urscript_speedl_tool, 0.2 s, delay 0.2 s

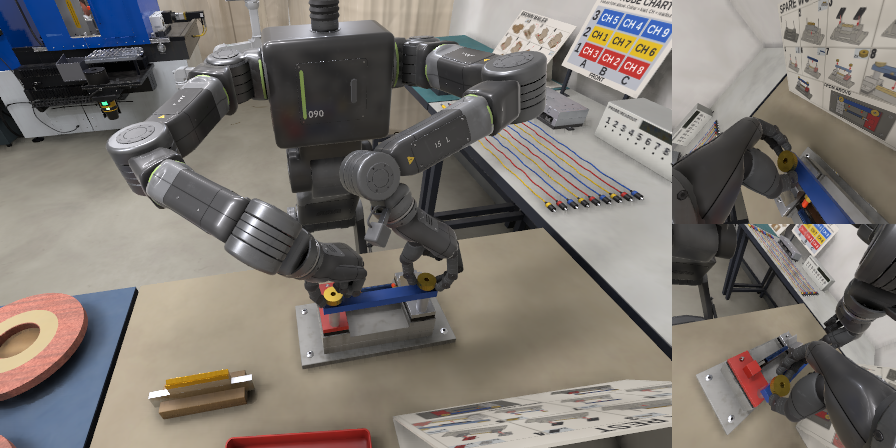R -18 475 399, 0 100 0, 80 0 59, 30, tips 17 24 124, 24 69 125, 6 69 125, -10 43 56, -22 42 50. L 141 476 427, 0 100 0, -99 0 14, 29, tips 15 -24 124, 24 -68 125, 6 -69 125, -10 -43 56, -22 -42 51. Base. Camera 638, -2 63 78, 100 3 0

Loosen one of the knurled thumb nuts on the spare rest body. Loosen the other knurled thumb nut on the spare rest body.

speedl(in_tool([0.003, 0.000, 0.003, -0.01, -0.03, 1.83]), a=5) # right
rq_move(155) # right
set_thumb([0.000, 0.000, 0.000]) # right
set_index([-0.005, 0.001, 0.000]) # right
set_middle([0.000, 0.000, 0.000]) # right
set_ring([0.000, -0.001, 0.012]) # right
set_little([0.000, -0.006, 0.016]) # right
speedl(in_tool([0.002, 0.001, 0.000, -0.03, 0.02, 1.86]), a=5) # left
rq_move(161) # left
set_thumb([0.000, 0.000, 0.000]) # left
set_index([0.000, 0.000, 0.000]) # left
set_middle([0.000, 0.000, 0.000]) # left
set_ring([0.001, 0.006, 0.005]) # left
set_little([0.000, 0.000, 0.000]) # left
set_base([0.000, 0.000, 0.00])
